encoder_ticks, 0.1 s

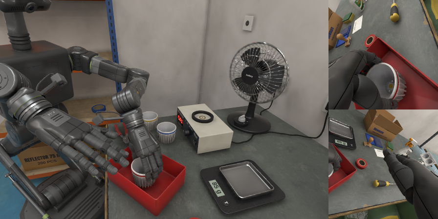R joints 104 51 -81 107 -118 67 -131, 594 -187 215, 20 4 -98, 96 19 20, 28, tips 55 104 74, 26 141 100, 4 153 102, -17 142 102, -40 122 85. L joints 85 15 -76 80 51 -69 42, 616 -28 67, 0 0 -100, -91 41 0, 72, tips 15 -5 124, 21 -92 125, 4 -94 125, -13 -90 122, -28 -89 109. Torso joints 186. Camera 889 -369 512, -44 77 -47, 87 50 1
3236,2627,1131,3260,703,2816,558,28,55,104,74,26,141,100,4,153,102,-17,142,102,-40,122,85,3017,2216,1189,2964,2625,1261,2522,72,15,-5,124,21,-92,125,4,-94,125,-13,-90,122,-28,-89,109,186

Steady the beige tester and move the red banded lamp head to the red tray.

3236,2627,1131,3260,702,2815,558,28,55,104,74,26,144,96,4,153,103,-17,145,98,-40,122,85,3008,2215,1186,2960,2616,1269,2523,57,17,-62,108,19,-58,122,5,-74,122,-11,-80,122,-28,-89,109,186
